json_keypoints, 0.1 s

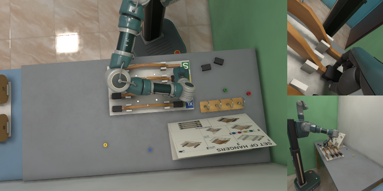R 372 -108 824, 0 1 -100, -93 36 0, 18, tips 14 24 124, 15 71 125, 6 45 62, -10 43 56, -22 42 51. Base. Camera 540 -372 2119, -12 5 -99, 44 90 -1
{"arm": {"points": [371.7, -108.6, 943.8, 389.5, -114.8, 823.7, 353.9, -101.0, 823.8], "thumb": [14.4, 24.3, 124.2], "index": [15.3, 70.5, 125.4], "middle": [6.3, 44.7, 62.4], "ring": [-10.4, 42.6, 55.8], "little": [-21.7, 41.8, 50.5]}, "base": [0.0, 0.0, 0.000]}

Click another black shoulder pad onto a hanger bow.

{"arm": {"points": [372.1, -108.0, 952.4, 395.6, -116.5, 832.3, 348.8, -98.3, 832.4], "thumb": [14.4, 13.3, 124.2], "index": [15.3, 79.5, 125.4], "middle": [6.3, 43.7, 68.4], "ring": [-10.4, 39.6, 58.8], "little": [-21.7, 40.8, 51.5]}, "base": [0.0, -0.1, 0.000]}
